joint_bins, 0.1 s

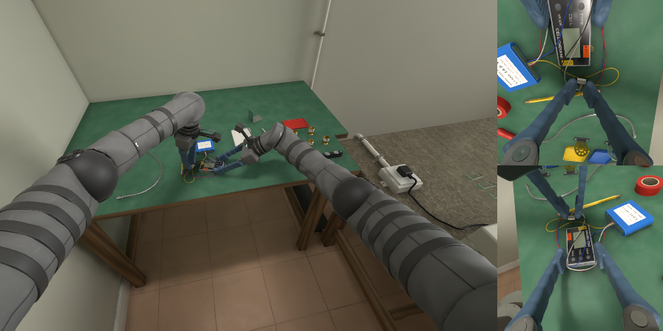R joints 58 5 -52 36 -100 70 -97, 701 57 23, 13 81 -57, 99 -15 0, 49. L joints 73 9 -76 40 93 -104 -46, 710 171 30, 6 18 -98, -94 34 0, 13. Camera 101 -6 628, 70 -5 -72, -7 -100 0

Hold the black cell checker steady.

125 131 127 137 126 126 134 77 127 127 128 126 128 128 130 7
